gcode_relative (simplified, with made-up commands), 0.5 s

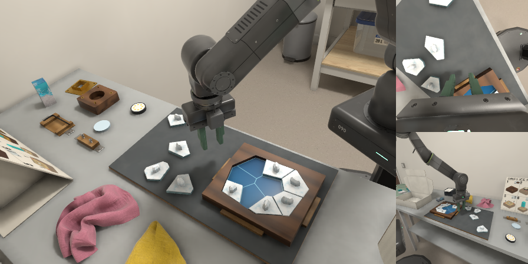R 554 -143 875, 0 0 -100, -100 10 0, 32. Base. Camera 787 331 1386, -29 -68 -67, -88 47 -10

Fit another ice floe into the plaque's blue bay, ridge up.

G91 G1 X52.7 Y-70.0 Z-9.7 A0.1 B0.3 C13.5 S31.6
